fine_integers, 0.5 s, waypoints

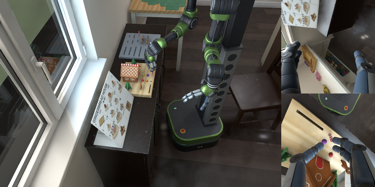R 397 -86 899, -2 9 -100, -42 90 9, 20, tips 0 -19 146, 12 18 146, -12 18 147. L 250 449 1091, 68 10 -73, -74 8 -67, 126, tips 0 75 145, 12 -74 147, -12 -74 147. Base. Camera 631 1220 2161, -7 -65 -76, -98 17 -5
39666,-8555,89941,-6801,30635,1443,2018,0,-1931,14553,1151,1826,14636,-1151,1767,14658,24980,44934,109051,-17056,17880,-5671,12610,0,7514,14546,1152,-7405,14655,-1151,-7405,14655,0,0,0

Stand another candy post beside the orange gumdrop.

39874,-29687,90931,-798,31266,1407,1990,0,-1940,14550,1151,1825,14642,-1151,1773,14665,24964,44879,109079,-17051,17875,-5672,12610,0,7520,14542,1152,-7410,14652,-1151,-7410,14652,-3,-1,5
